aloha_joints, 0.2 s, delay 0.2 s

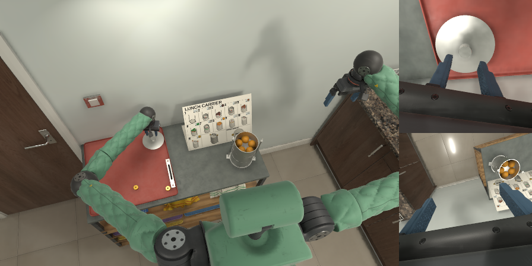R joints 169 83 -132 122 -63 116 -138, 473 -510 695, 0 0 -100, 0 100 0, 110. L joints 64 42 -81 86 71 -80 28, 844 262 90, 0 0 -100, 27 96 0, 44. Torso joints 884. Base. Camera -71 227 1611, 49 -14 -86, -23 -97 3
[1.113, 0.733, -1.407, 1.494, 1.238, -1.390, 0.489, 0.40, 2.955, 1.453, -2.307, 2.127, -1.097, 2.029, -2.412, 1.00, 0.884, 0.000, 0.000, 0.000]

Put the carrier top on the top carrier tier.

[1.068, 0.707, -1.413, 1.440, 1.208, -1.343, 0.470, 0.43, 2.955, 1.453, -2.307, 2.127, -1.096, 2.028, -2.412, 1.00, 0.884, 0.000, 0.000, 0.000]
